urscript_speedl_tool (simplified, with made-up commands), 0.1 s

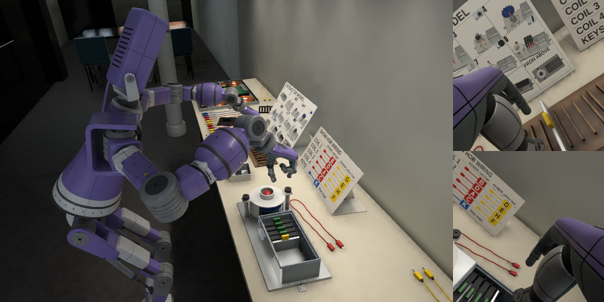R 137 573 834, 1 100 0, 95 -1 30, 22, tips 15 21 125, 15 73 125, 6 43 74, -10 40 66. L 95 756 1542, 0 100 -1, -98 0 -18, 24, tips 15 -20 125, 15 -74 126, 6 -44 74, -10 -40 66. Base. Camera 883, -3 49 87, 100 6 0

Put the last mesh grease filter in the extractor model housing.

right: speedl(in_tool([0.026, -0.007, -0.168, 0.01, -0.02, -0.14]), a=5)
right: rq_move(196)
right: set_thumb([0.000, 0.000, 0.000])
right: set_index([0.000, 0.000, 0.000])
right: set_middle([0.000, 0.000, 0.000])
right: set_ring([0.000, 0.000, 0.000])
left: speedl(in_tool([0.000, 0.000, 0.000, 0.00, 0.00, 0.00]), a=5)
left: rq_move(190)
left: set_thumb([0.000, 0.000, 0.000])
left: set_index([0.000, 0.000, 0.000])
left: set_middle([0.000, 0.000, 0.000])
left: set_ring([0.000, 0.000, 0.000])
set_base([0.000, 0.000, 0.00])
